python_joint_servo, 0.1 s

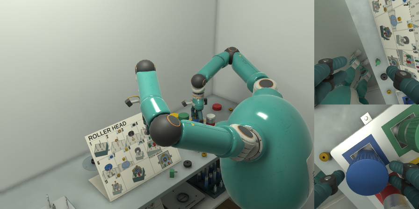R joints 103 70 -82 131 -80 80 -47, 341 -165 136, 0 -1 -100, 62 -79 1, 64, tips 0 -41 145, 12 40 146, -12 40 147. L joints 128 85 -84 109 -58 103 10, 376 266 342, 0 1 -100, 72 -69 0, 56, tips 0 37 145, 12 -36 146, -12 -36 146. Torso joints 473. Base. Camera -179 1151 979, 44 -77 -46, -88 -48 -4
right.servo_j([1.800, 1.223, -1.436, 2.283, -1.394, 1.404, -0.812])
right.gripper.move(0.064)
right.move_thumb(0.000, -0.041, 0.145)
right.move_index(0.012, 0.040, 0.146)
right.move_middle(-0.012, 0.040, 0.147)
left.servo_j([2.226, 1.480, -1.460, 1.895, -1.010, 1.793, 0.167])
left.gripper.move(0.056)
left.move_thumb(0.000, 0.037, 0.145)
left.move_index(0.012, -0.036, 0.146)
left.move_middle(-0.012, -0.036, 0.146)
torso.move(0.473)
base.move(0.000, 0.000, 0.000)

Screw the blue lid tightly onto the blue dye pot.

right.servo_j([1.769, 1.218, -1.401, 2.280, -1.400, 1.425, -1.212])
right.gripper.move(0.059)
right.move_thumb(0.000, -0.037, 0.145)
right.move_index(0.012, 0.036, 0.146)
right.move_middle(-0.012, 0.036, 0.147)
left.servo_j([2.225, 1.479, -1.461, 1.894, -1.010, 1.793, 0.167])
left.gripper.move(0.057)
left.move_thumb(0.000, 0.038, 0.145)
